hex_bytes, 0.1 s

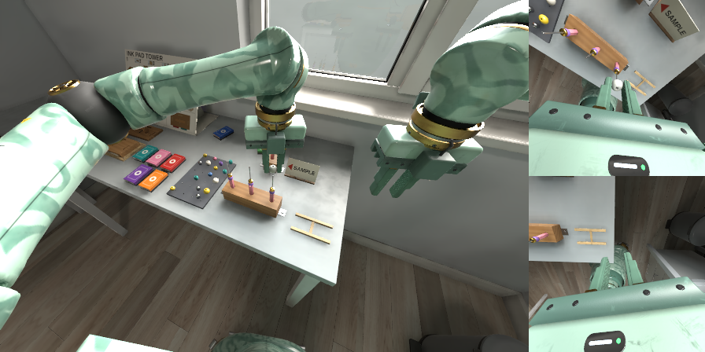R 230 264 204, -1 100 0, 99 1 -14, 26. L 20 294 293, 1 100 0, 100 -1 3, 19. Base. Camera 476, 0 74 67, 100 0 0

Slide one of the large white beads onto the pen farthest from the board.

800800800800800800C247DB7FF81B800800800DD1800800800
